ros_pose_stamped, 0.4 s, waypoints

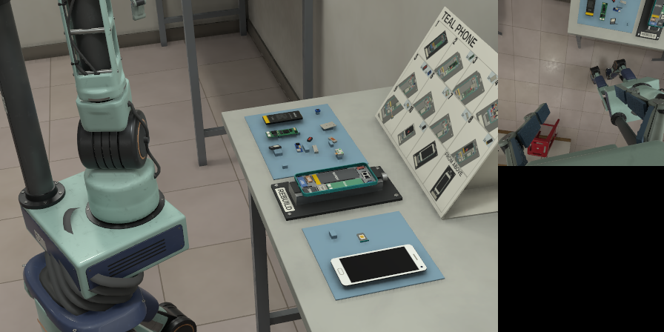R 217 279 332, 0 0 -100, 0 -100 0, 138. Base. Camera -419 -1050 862, 48 69 -54, 80 -60 -5
pose: {position: {x: 0.2170, y: 0.2795, z: 0.3321}, orientation: {x: -1.000, y: 0.000, z: 0.000, w: 0.000}}
gripper: {position: 0.1380}
base: {forward: 0.0000, left: 0.0000, turn_left: 0.000}

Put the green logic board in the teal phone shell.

pose: {position: {x: 0.2645, y: 0.2300, z: 0.3137}, orientation: {x: -1.000, y: 0.029, z: 0.000, w: 0.000}}
gripper: {position: 0.0911}
base: {forward: -0.0003, left: 0.0001, turn_left: 0.000}
